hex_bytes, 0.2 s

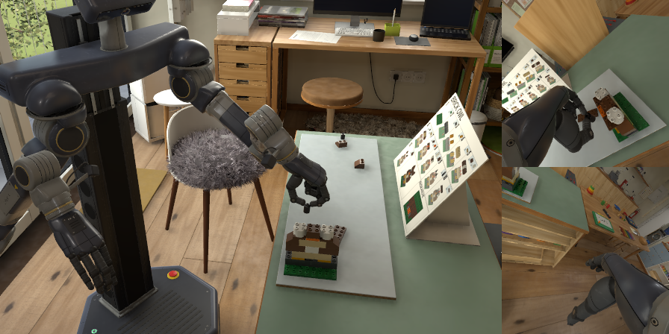R -333 707 762, 0 100 0, 76 0 -64, 96, tips 15 -12 123, 21 106 124, 4 106 125, -13 107 122, -28 104 102. L 137 688 960, 1 100 1, -98 0 18, 3, tips 17 -33 107, 18 -58 108, 6 -45 63, -10 -43 56, -22 -42 51. Base. Camera 1601, 0 51 86, 100 0 0

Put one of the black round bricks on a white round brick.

7FB8008028008008000008008008008008008008008008008008008008008008008B48588537EC8097BEFFF800800800800800800800800800800800800800800800800800800
